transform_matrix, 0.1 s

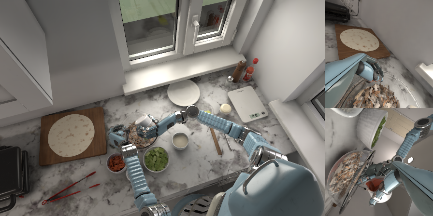R 543 -238 145, 98 -9 -20, 10 99 6, 81, tips 16 38 130, 25 135 127, 7 135 127, -11 132 122, -28 131 106. L 657 -193 69, -5 -86 -51, -89 -19 41, 1, tips 17 -82 125, 25 -97 126, 6 -101 127, -11 -100 122, -28 -98 106. Camera 263 140 1194, 20 -42 -88, -89 -45 1
right matrix: -0.191 0.101 0.976 0.543 0.074 0.993 -0.088 -0.238 -0.979 0.056 -0.198 0.145; gripper: 0.081; thumb: 0.016 0.038 0.130; index: 0.025 0.135 0.127; middle: 0.007 0.135 0.127; ring: -0.011 0.132 0.122; little: -0.028 0.131 0.106
left matrix: 0.445 -0.894 -0.050 0.657 -0.473 -0.188 -0.861 -0.193 0.760 0.407 -0.506 0.069; gripper: 0.001; thumb: 0.017 -0.082 0.125; index: 0.025 -0.097 0.126; middle: 0.006 -0.101 0.127; ring: -0.011 -0.100 0.122; little: -0.028 -0.098 0.106

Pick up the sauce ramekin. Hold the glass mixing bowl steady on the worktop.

right matrix: -0.190 0.101 0.977 0.543 0.075 0.993 -0.088 -0.238 -0.979 0.056 -0.197 0.146; gripper: 0.066; thumb: 0.016 0.046 0.130; index: 0.024 0.124 0.127; middle: 0.006 0.129 0.127; ring: -0.010 0.130 0.122
left matrix: 0.447 -0.893 -0.051 0.657 -0.472 -0.187 -0.862 -0.193 0.760 0.409 -0.505 0.070; gripper: 0.000; thumb: 0.018 -0.089 0.121; index: 0.024 -0.091 0.125; middle: 0.006 -0.097 0.125; ring: -0.011 -0.099 0.122; little: -0.028 -0.099 0.106
